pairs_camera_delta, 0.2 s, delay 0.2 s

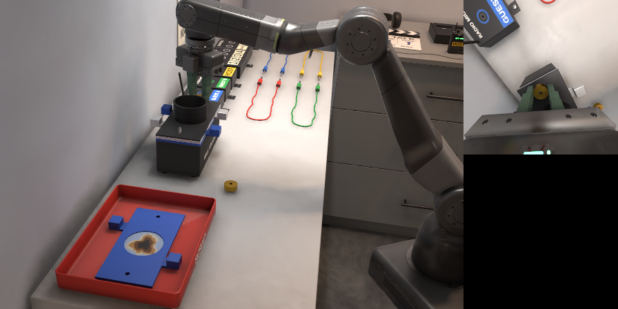R -80 -141 1316, -5 87 48, 81 31 -49, 29. Base. Camera 1483, 5 -87 -48

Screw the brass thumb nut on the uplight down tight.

position x=-1 y=+0 z=+0 rotation rx=-2.4 ry=+45.7 rz=+25.1 grip=-28 | base forward=+0 left=+0 turn_left=+0.0
